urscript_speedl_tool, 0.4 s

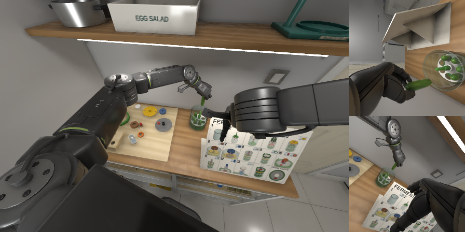R 168 321 227, 0 100 0, 41 0 91, 81, tips 13 -10 103, 18 89 104, 3 90 105, -11 90 102, -24 88 86. L 173 439 529, 29 81 52, -79 -10 60, 14, tips 14 -26 104, 20 -54 105, 5 -51 104, -9 -34 50, -18 -34 46. Base. Head 24 49. Camera 1538, 0 76 65, 100 0 0

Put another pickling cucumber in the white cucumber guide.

speedl(in_tool([0.002, -0.001, 0.000, 0.00, 0.00, 0.00]), a=5) # right
rq_move(0) # right
set_thumb([0.000, 0.000, 0.000]) # right
set_index([0.000, 0.000, 0.000]) # right
set_middle([0.000, 0.000, 0.000]) # right
set_ring([0.000, 0.000, 0.000]) # right
set_little([0.000, 0.000, 0.000]) # right
speedl(in_tool([0.002, 0.002, 0.002, 0.00, 0.00, 0.00]), a=5) # left
rq_move(254) # left
set_thumb([-0.003, 0.004, 0.000]) # left
set_index([0.000, 0.000, 0.000]) # left
set_middle([0.000, 0.000, 0.000]) # left
set_ring([0.001, -0.001, 0.000]) # left
set_little([0.000, 0.000, 0.000]) # left
set_base([0.000, 0.000, 0.000])
set_head([0.00, 0.00])
